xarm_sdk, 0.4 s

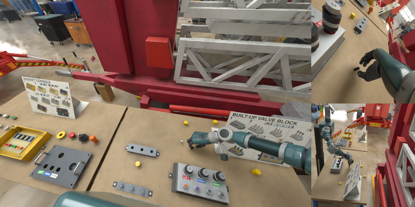R 401 -186 58, 1 0 -100, 7 100 1, 21, tips 15 29 125, 24 65 125, 6 65 125, -10 40 66, -22 39 59. Base. Camera 130 10 735, 64 13 -76, 19 -98 0
arm.set_servo_cartesian([401.1, -185.9, 57.5, 179.7, 0.5, 176.0])
arm.set_gripper_position(186)
arm.move_thumb(15.2, 29.2, 124.7)
arm.move_index(23.8, 65.2, 125.5)
arm.move_middle(6.1, 65.1, 125.2)
arm.move_ring(-9.9, 40.1, 65.7)
arm.move_little(-21.8, 39.2, 59.1)
base.move(0.0, 0.0, 0.0)

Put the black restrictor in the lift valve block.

arm.set_servo_cartesian([399.4, -184.2, 48.8, 179.6, 0.6, 176.0])
arm.set_gripper_position(188)
arm.move_thumb(15.7, 29.0, 124.7)
arm.move_ring(-10.0, 40.0, 65.7)
arm.move_little(-21.6, 39.1, 59.1)
